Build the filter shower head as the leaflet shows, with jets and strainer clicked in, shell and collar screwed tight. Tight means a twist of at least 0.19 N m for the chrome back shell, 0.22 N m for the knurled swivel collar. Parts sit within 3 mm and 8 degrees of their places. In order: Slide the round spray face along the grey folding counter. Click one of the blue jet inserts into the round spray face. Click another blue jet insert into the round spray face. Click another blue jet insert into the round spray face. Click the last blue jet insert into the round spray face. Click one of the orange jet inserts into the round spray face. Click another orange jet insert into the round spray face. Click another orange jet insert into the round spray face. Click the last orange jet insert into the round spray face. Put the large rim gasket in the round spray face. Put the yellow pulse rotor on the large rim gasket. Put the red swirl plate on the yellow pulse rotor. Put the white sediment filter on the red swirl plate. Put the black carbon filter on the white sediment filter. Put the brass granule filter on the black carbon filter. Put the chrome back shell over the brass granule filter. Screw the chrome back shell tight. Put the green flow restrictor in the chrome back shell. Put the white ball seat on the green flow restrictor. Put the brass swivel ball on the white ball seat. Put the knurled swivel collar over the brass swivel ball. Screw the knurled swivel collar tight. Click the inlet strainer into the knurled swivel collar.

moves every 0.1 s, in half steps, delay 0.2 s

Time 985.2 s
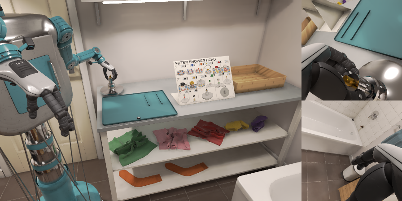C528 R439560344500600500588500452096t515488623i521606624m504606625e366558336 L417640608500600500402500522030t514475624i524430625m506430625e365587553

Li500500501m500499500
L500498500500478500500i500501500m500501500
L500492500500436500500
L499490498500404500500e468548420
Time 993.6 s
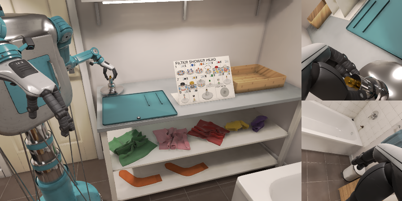C528 R439560344500600500588500452096t515488623i521606624m504606625e366558336 L418639608501600501400501500026t517475624i524434625m506434624e361589549

L496510495498526501500
L496510495498526501500t497476492m500510496
L497512497498524501500
L497512497498516501500
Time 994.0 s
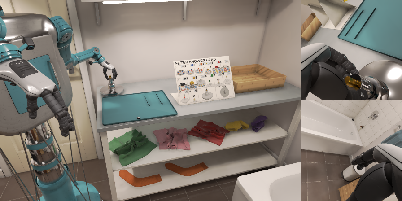C528 R439560344500600500588500452096t515488623i521606624m504606625e366558336 L418639608501600500402501518026t519475624i523433625m506435624e363586553

Lt494477492i499514496m501509497
hold
hold
Lt496488497i499507498m500505498
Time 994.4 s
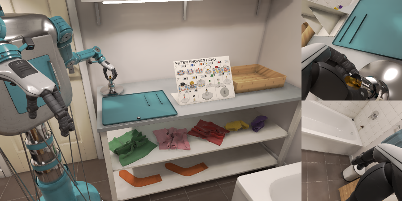C528 R439560344500600500588500452096t515488623i521606624m504606625e366558336 L418640608501600500404501528025t520474624i523433625m505435624e365584556

Lt500500501i499500500m499500500
Lt500501500i499499500m500499500
Lt500501500i500499500m500498500
Lt500501500i500498500m500499500
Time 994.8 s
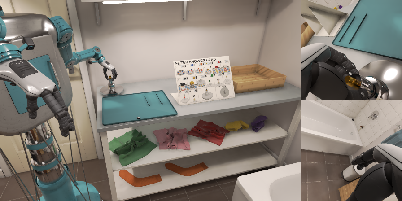C528 R439560344500600500588500452096t515488623i521606624m504606625e366558336 L418640608501600500404501528028t520476624i523432625m505434624e365584555

Lt500502500i500497500m500498500
Lt500503500i500496500m500498500
Li500498500m500498500
Lt500501500
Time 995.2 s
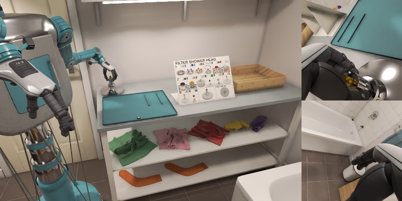C528 R439560344500600500588500452096t515488623i521606624m504606625e366558336 L418641608501600499404501529033t520477624i523429625m505430625e365585555

hold
Lt499500500m500499500
Lt497501500i500499500m501498500
hold
Lt497501500
Lm501499500
L500498500500492500500
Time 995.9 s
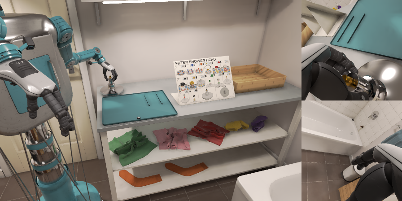C528 R439560345500600500588500452096t515488623i521606624m504606625e366558336 L417641608501600499404501529038t517479624i523427625m506427625e365585555

L500494500501454502500
L500488500501420502500t499498500i500503500m500502500
L502488499501438497500t499496500i500505500m500504500
L502494499501476497500
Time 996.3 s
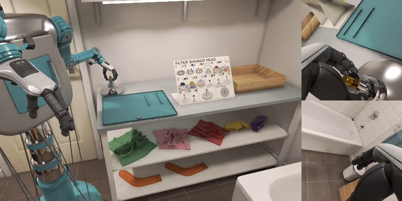C528 R439560345500600500588500452096t515488623i521606624m504606625e366558336 L417640608500600500400500507038t516480624i523427625m507427625e363586552

Lt500497500i500505500m500504500
Lt500497500i500505500m500504500
Lt500502500i501500500m500504500
Lt500497500i500502500m500501500
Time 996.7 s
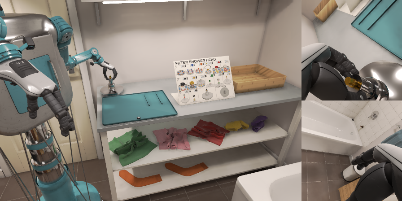C528 R439560345500600500588500452096t515488623i521606624m504606625e366558336 L418639608501600500401501488030t515477624i524432626m507431625e359590546

Lt501487497i499507498m500505498
Lt502478494i498512497m499510496
Lt501483496i499509497m499508497
L500502500t501483496i499511497m499509497
L499508498500504500500m500509497
L500514496500508500500t501482495
L499514494498514501500t502479494i498511497m500510497
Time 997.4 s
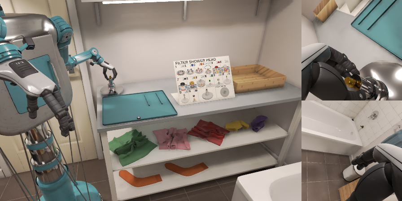C528 R439560344500600500588500452096t515488623i521606624m504606625e366558336 L418639608501600500401501489027t515475624i524433625m506433625e359590546

L498512496498518501500t502477493i498512496m500511496
L498512496498522501500t502476492i498513496m500512496
L498512496498522501500m500511496
L498512496498522501500
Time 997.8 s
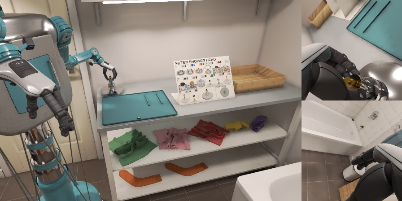C528 R439560344500600500588500452096t515488623i521606624m504606625e366558336 L418639608501600501400501497026t516474624i524434625m506433624e360589548

L498512495499522503500t499476492
L498512495499524503500
L498512495498524501500t497477493
L498510496498524501500
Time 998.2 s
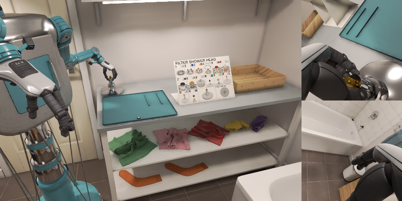C528 R439560344500600500588500452096t515488623i521606624m504606625e366558336 L418639608501600501401501514025t519474624i524434625m505434624e362587551

L498510496498522501500t495477493m501510497
L497510497500514500500
hold
Lt493476492
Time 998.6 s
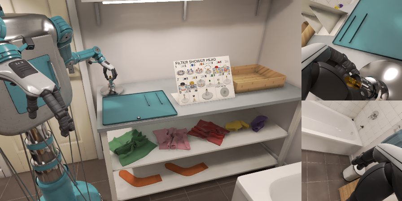C528 R439560344500600500588500452096t515488623i521606624m504606625e366558336 L418640608501600500404501527025t520474624i524433625m505434624e364584555

hold
Lt492477492
Lt495488497i499507498m500505498
Lt501500500i500501500m500501500
Lt500501500i500499500m500499500
Lt500502500i500499500m500499500
Lt500502500i500498500m500499500
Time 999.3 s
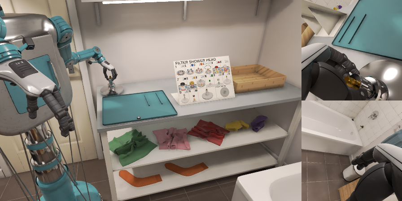C528 R439560344500600500588500452096t515488623i521606624m504606625e366558336 L418640608501600500404501528026t520474624i524433625m505433624e364584555

Lt500503500i500497500m500498500
Lt500503500i500496500m500497500
Li500497500
Lm501498500
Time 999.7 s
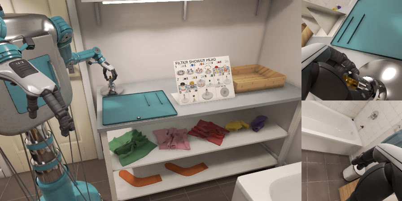C528 R439560344500600500588500452096t515488623i521606624m504606625e366558336 L417641607501600500404501529032t520477624i524430625m505430625e364584555

Lt499501500i500499500
Lt497501500
Lt496501500i499499500m500499500
hold
Lt498501501
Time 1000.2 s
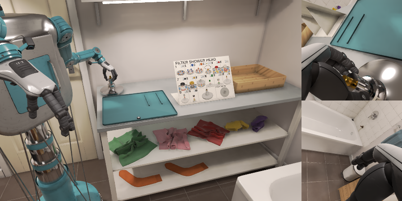C528 R439560345500600500588500452096t515488623i521606624m504606625e366558336 L417641607501600500404501529037t519479624i525427625m506427625e364584555

hold
L500500500500492500500m501499500
L503494501500454500500t499500500e479526463
L503488501498418501500
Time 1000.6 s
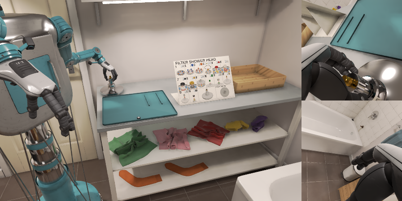C528 R439560345500600500588500452096t515488623i521606624m504606625e366558336 L417641607501600500404501529039t516480625i524426625m506427625e364584555

L500490500500426500500
L500496500502454499500t500497500i500503500m500502500
L500500500500480500500t500495500i500505500m500504500
Lt500495500
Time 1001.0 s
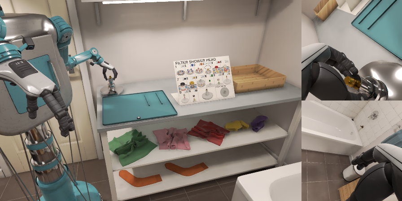C528 R439560344500600500588500452096t515488623i521606624m504606625e366558336 L418639607500600500401500483039t515480624i524426625m507426625e359590546

L500500500500500500500t500495500i500505500m500504500
Lt500495500i500505500m500504501
Lt500501500i500500499m500504501
Lt500495499i500503499m500501499
Lt501485496i499508498m499505497
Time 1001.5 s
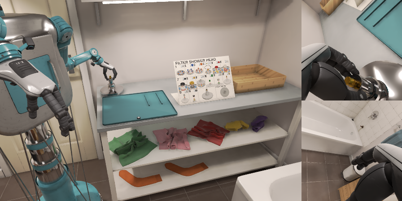C528 R439560344500600500588500452096t515488623i521606624m504606625e366558336 L418639607501600500402501478030t515476625i524431626m507431625e358591544

Lt501479494i499510498m499507497
hold
L500502500i499510498m500508498
L501506497500504500500
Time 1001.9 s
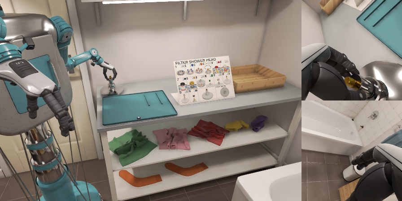C528 R439560344500600500588500452096t515488623i521606624m504606625e366558336 L418639607501600500402501478027t515474624i524432625m506432625e358591544

L500512496500508500500t502481494m500508497
L500512496500514500500t502478494i498511497m500509497
L500512496498520501500t502476492i498513496m500510496
L500512496498524501500t502474492m500511496
L500512496498524501500
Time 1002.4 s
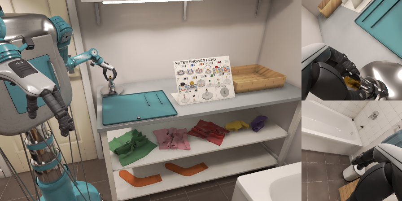C528 R439560344500600500588500452096t515488623i521606624m504606625e366558336 L418639607501600501401501483026t516474624i524433625m506432625e358591544

L500510496498524501500m500510497
L500510496498524501500t500475492
L500510496498524501500
L498510496498524501500t497475492
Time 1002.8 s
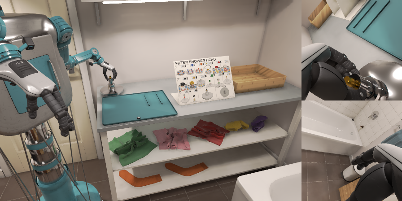C528 R439560344500600500588500452096t515488623i521606624m504606625e366558336 L418639607501600501400501499026t518474624i524433625m506433624e360588548

L498510495498524501500
L498510496498524501500
L498510496498524501500t494475492i498514496
L498510496501524502500
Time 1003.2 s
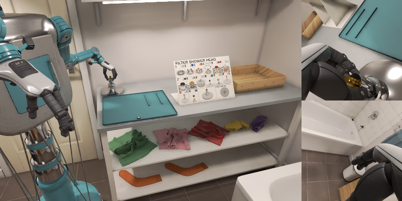C528 R439560344500600500588500452096t515488623i521606624m504606625e366558336 L418640607501600500401501515025t521473624i524432625m505434624e362586552

L498510496500516500500t491476492i498515496
hold
hold
Lt493482494i499511497m501507497
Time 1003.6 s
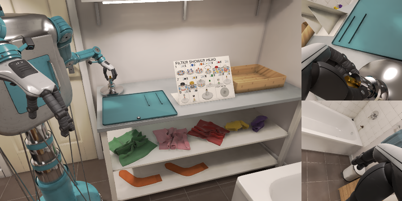C528 R439560344500600500588500452096t515488623i521606624m504606625e366558336 L418640607501600500404501528025t522472624i524432625m505433624e364584555

Lt497494498i500504499m500502499
Lt500501500i500499500m500499500
Lt500501500i500499500m500499500
Lt500502500i500498500m500499500
Lt500502500i500498500m500498500
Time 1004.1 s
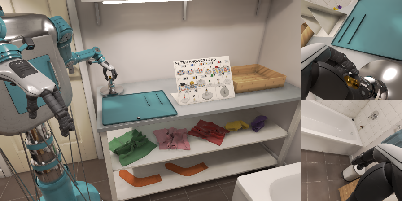C528 R439560344500600500588500452096t515488623i521606624m504606625e366558336 L418640607501600500404501529028t522474624i524431626m505432624e364584555

Lt498505500i500495500m500496500
Lt496505501i500497500m501495501
Lt495504501
Lt496502500m501499500
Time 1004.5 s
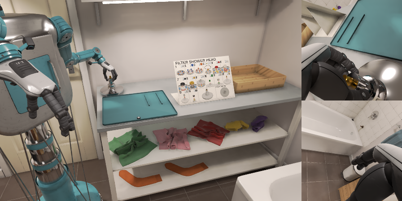C528 R439560344500600500588500452096t515488623i521606624m504606625e366558336 L417641607501600500404501529035t521477624i524427626m505428625e364584555

Lt497500500m501500500
Lt498500500
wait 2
L500470500
L504440494t499496500i500503500m500503500
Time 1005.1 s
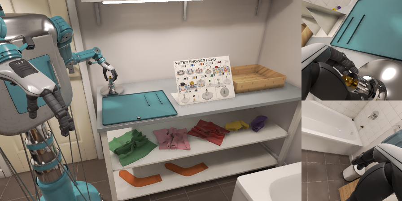C528 R439560345500600500588500452096t515488623i521606624m504606625e366558336 L418641607501600500404501529039t516480625i524427626m506426625e364584555

L517422468500496500500i500502500m500501500
L534424439500490500500t500488498i499506499m500505499
L549444410498484501500t500499500i500501500m500501500e474528457
L558470395498482501500t501491498i499505499m500505499e488540448
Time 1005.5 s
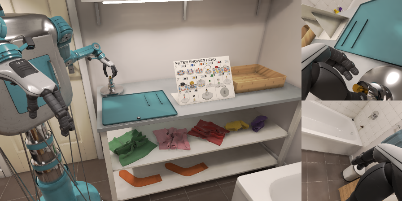C528 R439560345500600500588500452096t515488623i521606624m504606625e366558336 L419630604501600500404501528034t515477625i524428626m506428625e360583554

L564490388498480501500t500504500i501500500m500501500
L564500388499478498500
L564510388499478498500t500505501i500498501m500499501
L564516388499476498500e521546436
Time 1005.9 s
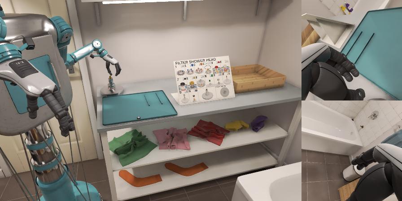C528 R439560344500600500588500452096t515488623i521606624m504606625e366558336 L429622587500600500402500518024t515471624i523432625m506431625e356590544

L564520388497474499500e531550427
L563524391499474498500e539548421
L563528391500474500500e530534436
L561532391500474500500e519516465
